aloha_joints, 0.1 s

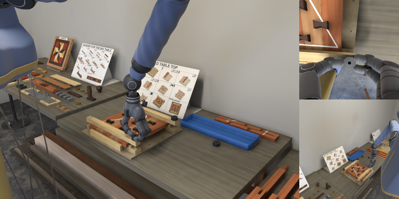R joints 36 95 -92 129 -39 -28 -135, 259 -555 89, 1 0 -100, -42 -91 0, 24, tips 0 -24 157, 15 22 159, -15 22 160. Torso joints 896. Base. Camera -776 -993 724, 88 31 -37, 32 -95 -2
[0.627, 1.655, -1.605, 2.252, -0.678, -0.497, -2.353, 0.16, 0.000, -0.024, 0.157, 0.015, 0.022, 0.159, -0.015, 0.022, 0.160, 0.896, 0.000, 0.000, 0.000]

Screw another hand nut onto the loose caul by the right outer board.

[0.617, 1.655, -1.598, 2.251, -0.672, -0.499, -1.963, 0.06, 0.000, -0.010, 0.150, 0.015, 0.008, 0.153, -0.015, 0.008, 0.152, 0.896, 0.000, 0.000, 0.000]
